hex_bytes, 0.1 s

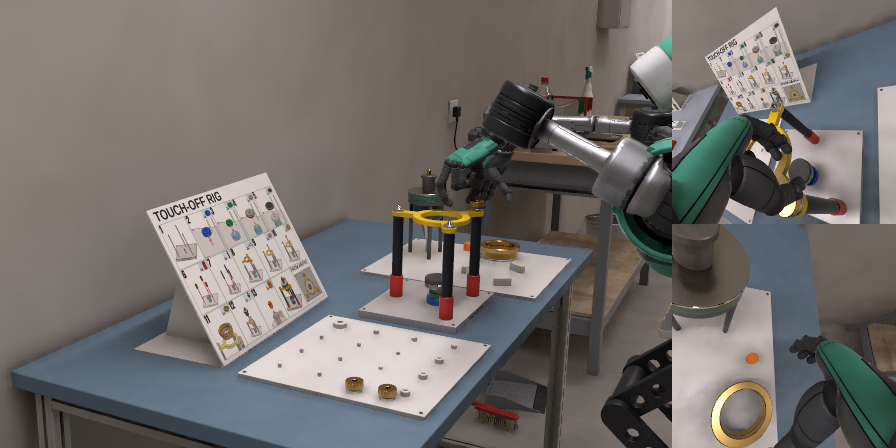R 399 465 2109, 15 95 -29, -43 33 84, 96, tips 15 -25 116, 21 119 116, 4 120 117, -12 120 114, -28 115 94. L 265 371 1745, -1 100 -1, 98 1 19, 33, tips 22 -27 123, 24 -75 126, 6 -75 125, -10 -40 66, -22 -39 59. Base. Camera 587, 0 24 97, 100 -1 0

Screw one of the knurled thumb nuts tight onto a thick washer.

8008008008008008000008008008008008008008008008008008008008008008008008008008008008008AC7EE817806800800800800800800800800800800800800800800800
